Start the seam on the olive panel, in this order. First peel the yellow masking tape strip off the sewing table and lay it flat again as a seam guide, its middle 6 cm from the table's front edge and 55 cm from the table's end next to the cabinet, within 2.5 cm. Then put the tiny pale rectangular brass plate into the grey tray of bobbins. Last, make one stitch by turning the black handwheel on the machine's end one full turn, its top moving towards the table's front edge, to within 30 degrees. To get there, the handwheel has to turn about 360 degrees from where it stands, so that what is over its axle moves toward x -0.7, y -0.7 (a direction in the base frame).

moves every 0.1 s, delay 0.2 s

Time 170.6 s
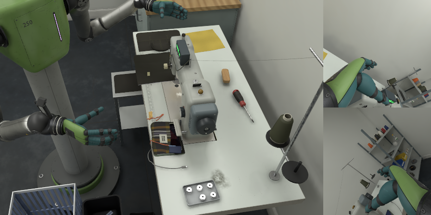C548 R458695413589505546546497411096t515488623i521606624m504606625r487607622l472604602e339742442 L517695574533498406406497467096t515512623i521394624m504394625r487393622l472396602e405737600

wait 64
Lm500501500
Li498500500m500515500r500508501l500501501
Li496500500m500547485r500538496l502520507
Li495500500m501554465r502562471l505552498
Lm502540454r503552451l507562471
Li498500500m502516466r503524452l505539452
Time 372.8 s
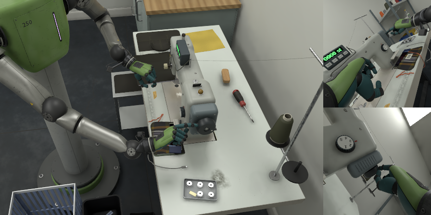C548 R530744429593536489538415536000t533578594i528613620m506540564r490537559l478537555e402719448 L491752512544586473427552545012t518472607i518434608m506456574r490460566l478461559e425724618

Ri500475506
Ri500475505
Ri500475505
Ri499474505
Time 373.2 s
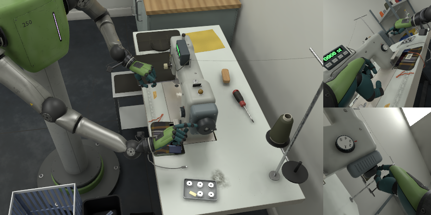C548 R529744429593536489538415536000t533578594i529612621m506540564r490537559l478537555e402719447 L491752512544586473427552545012t518472607i518434608m506456574r490460566l478461559e425724618

Ri499475504
hold
Ri497478503
Ri498497500
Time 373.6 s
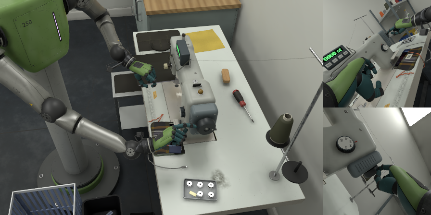C548 R529744429593536490537415536000t533578594i530607622m506540564r490537559l478537555e402719447 L490752512544586473427552545012t518472607i518434608m506456574r490460566l478461559e425724618

Ri501512499
R501500500i501517498 L500500500
Ri500518498
R502498501i500518497
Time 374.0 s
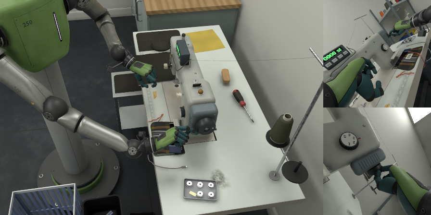C548 R531747429591540487542417536000t533578595i528586625m506540564r490537559l478537555e403718448 L491752512544586473427551545012t518472607i518434608m506456574r490460566l478461559e425724618

Ri500520496 L500500500
Ri499521495
Ri499523494
Ri499525493
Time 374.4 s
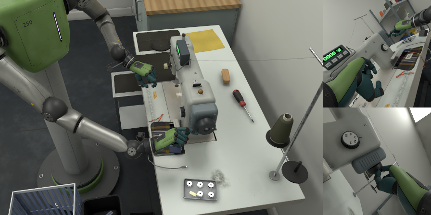C548 R530748428590541486543418537000t533578595i528592626m506540564r490537559l478537555e402719448 L491752512544586473427551546012t518472607i518434608m506456574r490460566l478461559e425724618

Ri499525492
Ri499526490
Ri502526489
Ri502526489
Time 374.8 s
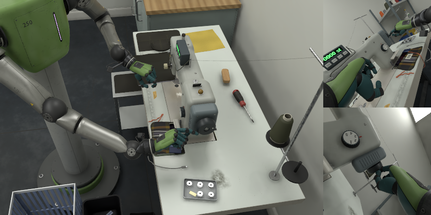C548 R530748428590541486544418537000t533578595i525598625m506540564r490537559l478537555e402718447 L491752512544586473427551546012t518472607i518434608m506456574r490460566l478461559e425724618

Ri506523489
Ri510518491
Ri512516491
Ri514513492
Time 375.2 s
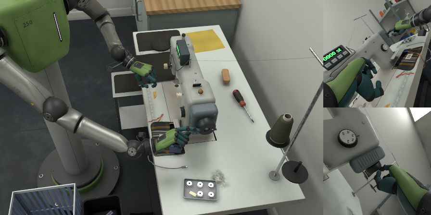C548 R531747427590541486544417535000t533578595i519615619m506540564r490537559l478537555e403718448 L491752512544586473427551545012t518472607i518434608m506456574r490460566l478461559e425724618

Ri515507495
Ri516505496
Ri517504497
Ri518504496
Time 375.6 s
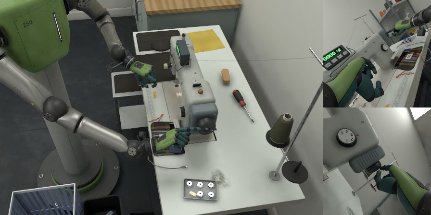C548 R531747427590542485544417533000t533578595i519621617m506540564r490537559l478537555e403718448 L491752512544586473427551546012t518472607i518434608m506456574r490460566l478461559e425724618

Ri518502497
Ri518501498
Ri519503497
Ri519498500
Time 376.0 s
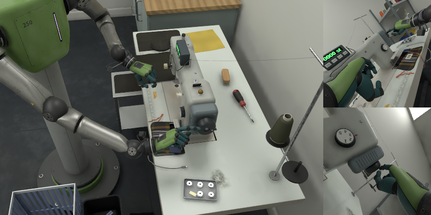C548 R531746427590541485544416533000t533578595i522619617m506540564r490537559l478537555e403718448 L491752512544586473427551546012t518472607i518434608m506456574r490460566l478461559e425724618

Ri519497500
Ri519496500
Ri520497499
Ri520497499
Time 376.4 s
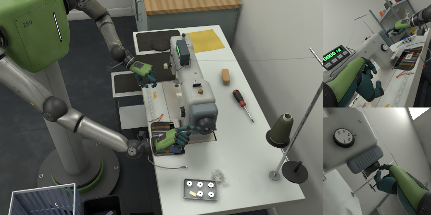C548 R531746427590541485543416532000t533578595i524618618m506540564r490537559l478537555e403718448 L491752512544586473427551546012t518472607i518434608m506456574r490460566l478461559e425724618

Ri520497499
Ri521496500
Ri521495500
Ri522494500
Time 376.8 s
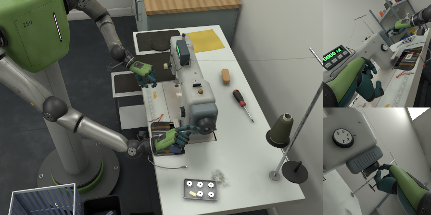C548 R531746427590540486543415532000t533578595i525616618m506540564r490537559l478537555e403718448 L491752512544586473427551546012t518472607i518434608m506456574r490460566l478461559e425724618

Ri522493500
Ri522493500
Ri521494501
Ri521494501
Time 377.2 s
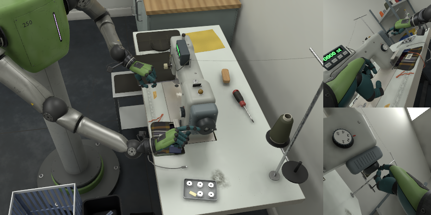C548 R531745427591540486542415532000t533578595i525614619m506540564r490537559l478537555e403718448 L491752512544586473427551546012t518472607i518434608m506456574r490460566l478461559e425724618

Ri520492501
hold
Ri520494499
Ri518497498
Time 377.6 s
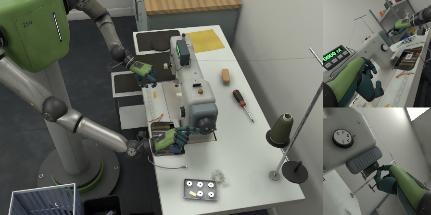C548 R530745426591539486542415532000t533578595i526610622m506540564r490537559l478537555e403718448 L491752512544586473427551546012t518472607i518434608m506456574r490460566l478461559e425724618

Ri516502497
Ri513507497
Ri509518495
R503498505t499500500i507521494
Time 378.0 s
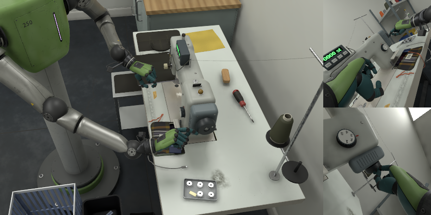C548 R530747427590541486543416534000t533578595i537590625m506540564r490537559l478537555e403718448 L491752512544586473427551545012t518472607i518434608m506456574r490460566l478461559e425724618

Ri505524493 L500500501
Ri504524493
Ri503526491
Ri502527491
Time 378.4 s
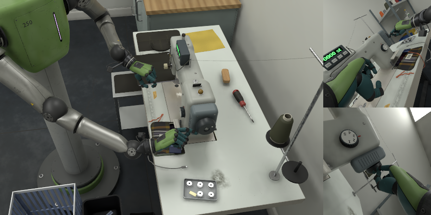C548 R530748428590541486544417536000t533578595i538591625m506540564r490537559l478537555e403718448 L491752512544586473427551546012t518472607i518434608m506456574r490460566l478461559e425724618

R504494505i501528490
Ri500527491
Ri500531488 L500500500
Ri500533487
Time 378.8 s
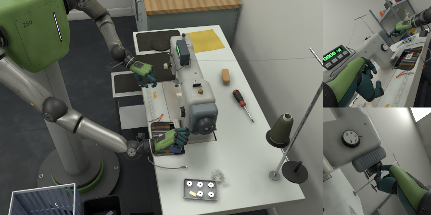C548 R530749428590542486544418536000t532578595i536594625m506540564r490537559l478537555e402718448 L491752512544586473427551546012t518472607i518434608m506456574r490460566l478461559e425724618

Ri499533486
Ri498533485
Ri497533483
hold
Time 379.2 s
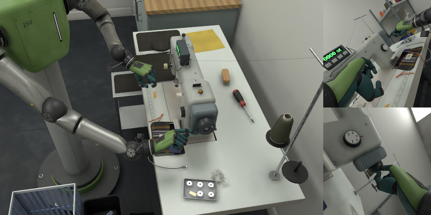C548 R529750427590542486544418537000t532578595i535599625m506540564r490537559l478537555e402719447 L491752512544586473427551546012t518472607i518434608m506456574r490460566l478461559e425724618

Ri497533482
Ri496532483
Ri495531483
Ri494530484
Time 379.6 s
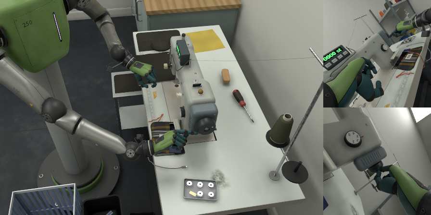C548 R529750427590542486544418537000t532578595i533601625m506540564r490537559l478537555e402719447 L491752512544586473427551546012t518472607i518434608m506456574r490460566l478461559e425724618

Ri494528486
Ri494528486
Ri494528485
Ri495530484
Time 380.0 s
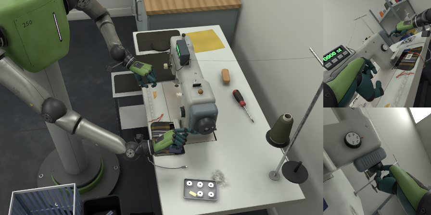C548 R529749428590541487543418538000t532578595i529602624m506540564r490537559l478537555e402719447 L491752512544586473427551546012t518472607i518434608m506456574r490460566l478461559e424724618

Ri497530484
Ri498528484
Ri504500500
Ri505484511
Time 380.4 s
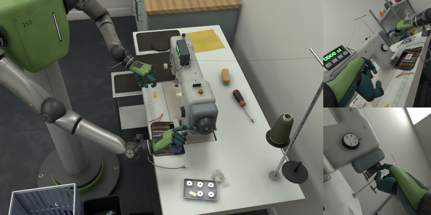C548 R529747428591539488540417538000t532578595i523627612m506540564r490537559l478537555e402718447 L491752512544586473427551545012t518472607i518434608m506456574r490460566l478461559e424724618

R500501499i503484511 L500500500
R500503500i501483511
Ri502483510
R500505499i502481510
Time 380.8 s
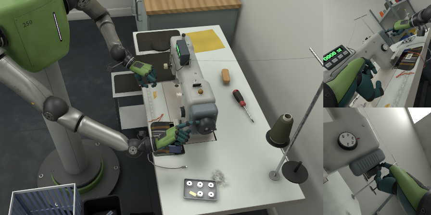C548 R531745429591540487542417536000t532578595i527629610m506540564r490537559l478537555e403718448 L491752512544586473427551546012t518472607i518434608m506456574r490460566l478461559e424724618

R500506498i502480510
Ri502479510 L501501499
Ri502477510
Ri502476510
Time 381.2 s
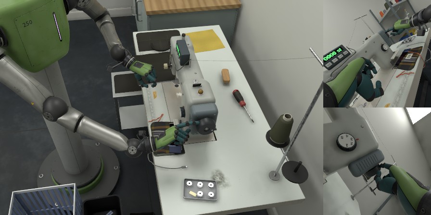C548 R531745429591539487541416536000t532578595i528625613m506540564r490537559l478537555e403718448 L491752512544586473427551545012t518472607i518434608m506456574r490460566l478461559e424724618

Ri501476510
Ri501475509 L501500500
Ri500475509
Ri500474509
